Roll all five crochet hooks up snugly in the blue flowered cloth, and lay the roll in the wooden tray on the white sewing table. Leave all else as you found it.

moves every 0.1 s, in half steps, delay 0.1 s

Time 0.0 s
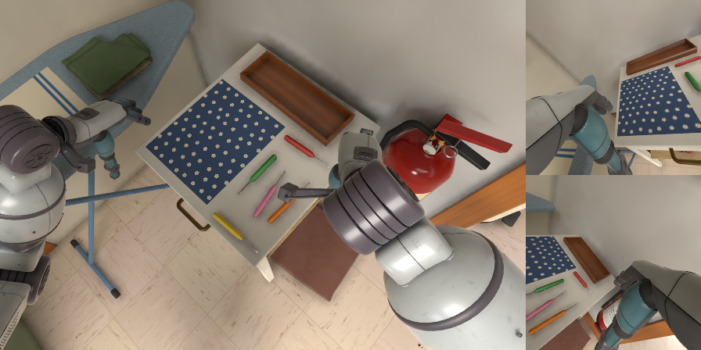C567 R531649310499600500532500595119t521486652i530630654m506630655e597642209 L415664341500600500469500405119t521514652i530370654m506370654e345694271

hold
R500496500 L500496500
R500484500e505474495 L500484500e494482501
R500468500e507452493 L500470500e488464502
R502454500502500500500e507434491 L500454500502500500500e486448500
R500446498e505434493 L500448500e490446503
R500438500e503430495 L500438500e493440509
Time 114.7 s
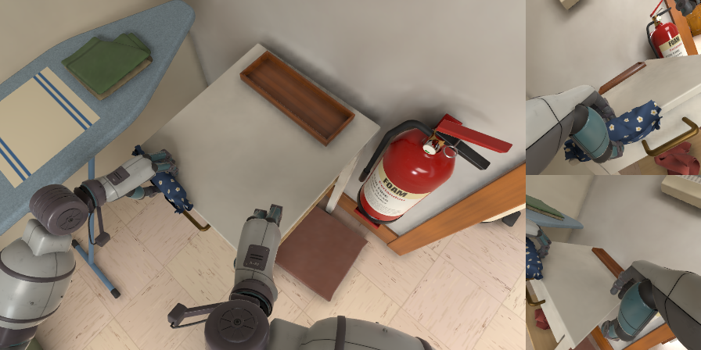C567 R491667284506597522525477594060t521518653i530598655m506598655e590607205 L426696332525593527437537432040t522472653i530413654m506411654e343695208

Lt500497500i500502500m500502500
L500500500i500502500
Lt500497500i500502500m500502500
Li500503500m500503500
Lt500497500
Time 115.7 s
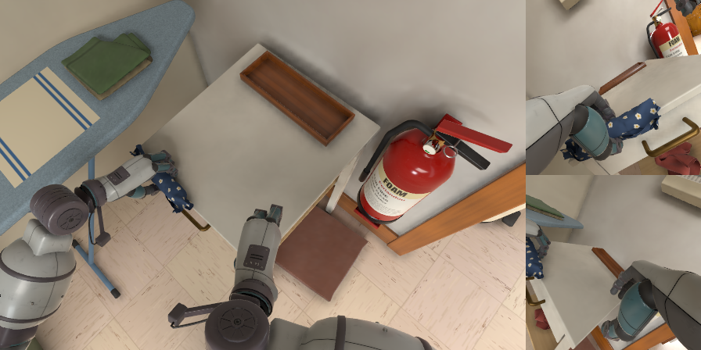C567 R491667284506597522525477594060t521518653i530598655m506598655e590607205 L426696332525593528437537432029t522467653i530418654m506416654e343695208

hold
hold
Lm500502500
hold
hold
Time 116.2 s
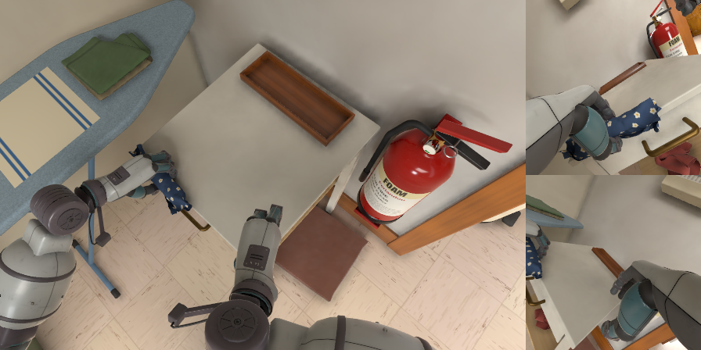C567 R491667284506597522525477594060t521518653i530598655m506598655e590607205 L426697332525593528437538432025t522464652i530420654m506418654e343695208

Lt499499500
hold
Lt500498500
hold
L500496500i500502500m500502500
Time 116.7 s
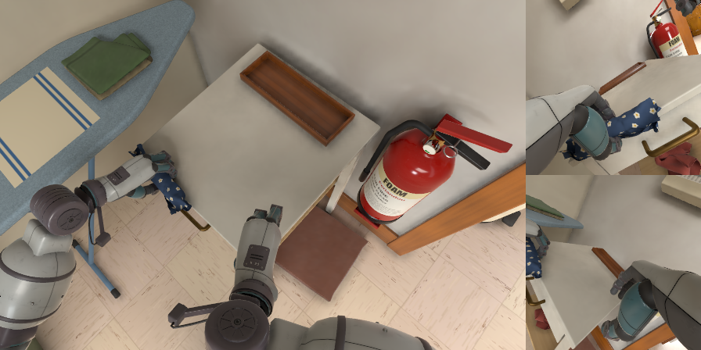C567 R491667284506597522525477594060t521518653i530598655m506598655e590607205 L426696332525593528437538432024t522464652i530421654m506418654e343695208

L500484500
L500472500m500502500
L502466502t500498500i500502500m500502500
L505464505
L512464512498500502500t500497500i500502500
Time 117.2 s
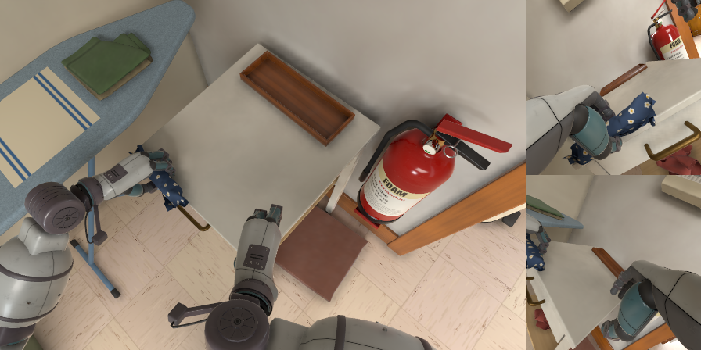C567 R491667284506597522525477594060t521518653i530598655m506598655e590607205 L426692332525593528437537432022t522463652i530422654m506420654e342694210

L514466516496500503500i500502500m500502500
L517470518496500503500m500502499
L512476512496500503500t500497499i500503499m500503499
L507486507t500496499
hold
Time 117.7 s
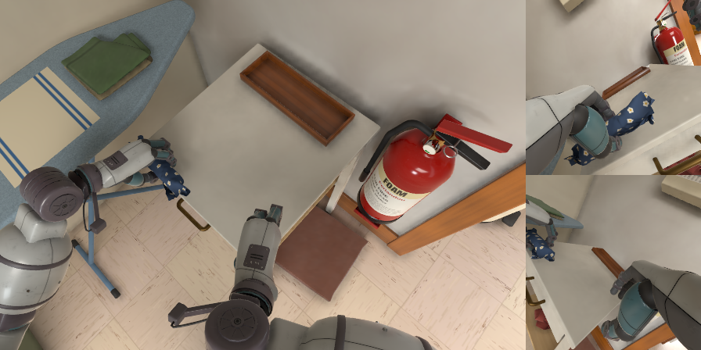C567 R491667284506597522525477594060t521518653i530598655m506598655e590607205 L429685335524594525436534431021t522463653i530423654m506421654e344692219

hold
Li500502500
hold
hold
hold
